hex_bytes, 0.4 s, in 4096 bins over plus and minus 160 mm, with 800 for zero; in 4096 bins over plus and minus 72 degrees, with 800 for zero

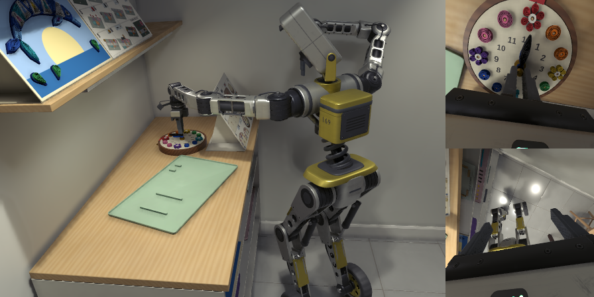R 399 521 1858, 0 100 0, 89 0 45, 110. L -257 745 1758, 0 100 0, 17 0 99, 12. Base. Camera 823, -3 44 90, 100 7 0

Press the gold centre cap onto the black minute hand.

8008008008008008000007F680485B800800800FFF800800800
